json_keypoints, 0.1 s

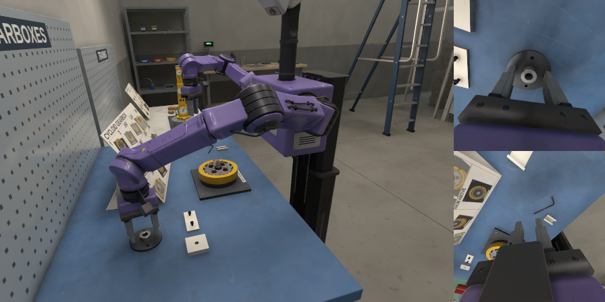R 381 -260 202, 0 0 -100, -71 -71 0, 26. L 618 299 27, 0 0 -100, 99 15 0, 54. Base. Camera 531 894 514, -23 -88 -41, -96 27 -3
{"right": {"points": [380.5, -259.5, 322.2, 396.7, -243.4, 202.2, 364.5, -275.8, 202.2]}, "left": {"points": [618.2, 299.0, 147.3, 654.1, 305.1, 27.2, 581.4, 293.9, 27.4]}, "base": [0.0, 0.0, 0.000]}

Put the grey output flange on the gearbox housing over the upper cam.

{"right": {"points": [380.3, -259.5, 322.3, 396.5, -243.4, 202.3, 364.3, -275.9, 202.3]}, "left": {"points": [617.1, 298.4, 139.9, 653.3, 304.4, 19.8, 580.6, 293.3, 19.9]}}
